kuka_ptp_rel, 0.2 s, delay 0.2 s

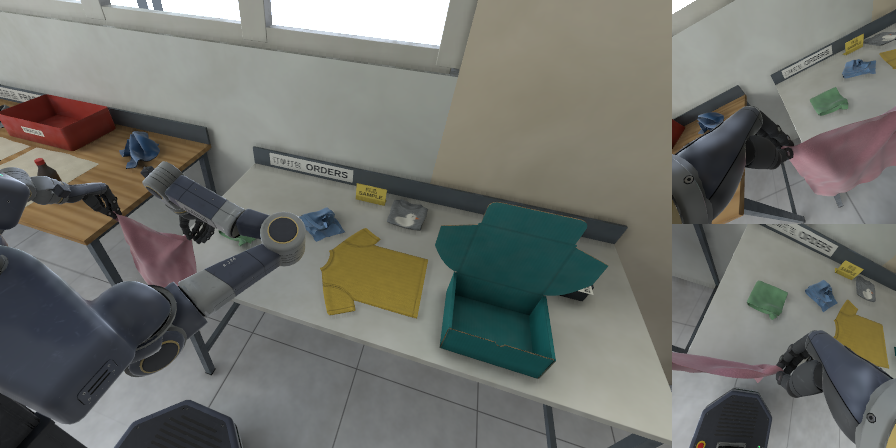R joints 25 101 -74 104 85 -96 99, 416 -19 249, -26 25 -93, 92 -24 -32, 0, tips 15 43 122, 21 55 124, 4 54 125, -12 51 122, -27 53 109. L joints 81 64 -56 129 71 -86 38, 414 248 249, 16 -26 -95, -99 0 -17, 0, tips 15 -40 125, 22 -51 126, 4 -49 126, -12 -47 122, -28 -49 109. Torso joints 544. Base. Camera -116 -610 923, 71 23 -66, 33 -94 4

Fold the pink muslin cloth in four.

R: PTP_REL {A1 -0.78, A2 -0.21, A3 -0.97, A4 -4.14, A5 -0.73, A6 1.16, A7 -3.34}
R: GRIP(0.1)
L: PTP_REL {A1 -3.06, A2 0.72, A3 -0.66, A4 -3.65, A5 -1.74, A6 1.42, A7 -0.39}
L: GRIP(0.4)
